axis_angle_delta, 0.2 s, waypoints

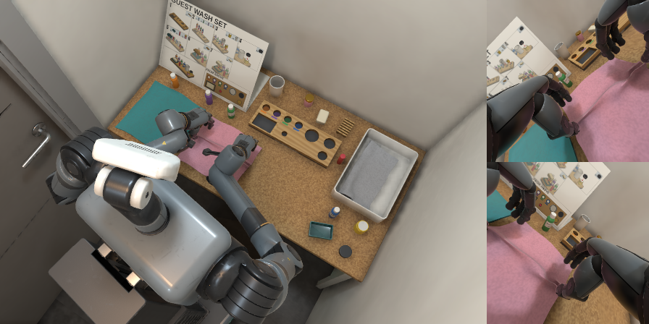R 436 125 86, -1 0 -100, 96 28 -1, 46, tips 16 16 124, 26 78 124, 6 78 124, -15 78 121. L 408 289 84, -1 0 -100, -100 1 1, 45, tips 16 -16 124, 26 -78 124, 6 -78 124, -15 -78 121. Base. Camera 33 -242 1408, 27 24 -93, 66 -75 0

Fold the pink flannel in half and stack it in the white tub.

right position: -0.1 0.1 -1.6; rotation: 0.04 0.00 1.00 0.4; gripper: 4.6; thumb: 0.0 0.0 0.0; index: 0.0 0.1 0.0; middle: 0.0 0.0 0.0; ring: 0.0 0.0 0.0
left position: 0.0 0.0 -1.6; rotation: 0.00 0.00 1.00 0.8; gripper: 4.6; thumb: 0.0 0.0 0.0; index: 0.0 -0.1 0.0; middle: 0.0 0.0 0.0; ring: 0.0 0.0 0.0
